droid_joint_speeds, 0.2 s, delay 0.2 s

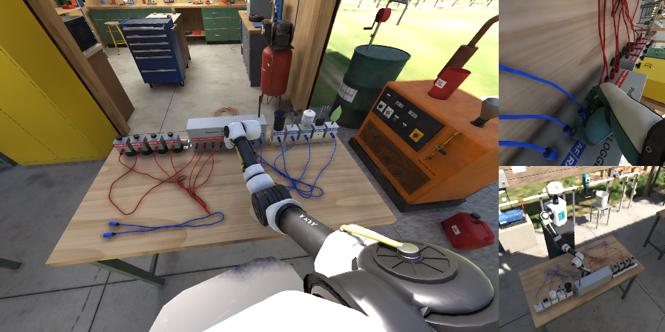R joints 44 -1 60 13 -61 -101, 709 -223 56, 64 -41 -65, 24 91 -34, 10, tips 21 28 107, 18 63 108, 6 44 65, -10 42 57, -22 41 51. Torso joints 395. Base. Head -22 48. Camera 72 -32 635, 61 -25 -75, -37 -93 0

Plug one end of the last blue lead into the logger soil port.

[-0.15, -0.08, 0.57, -0.13, -0.41, 0.13, 0.91, -0.005, 0.002, -0.002, 0.000, 0.000, 0.000, 0.000, 0.001, 0.007, 0.000, 0.000, 0.000, 0.000, 0.000, 0.000, 0.000, 0.000, 0.000, 0.00, 0.00, 0.00]
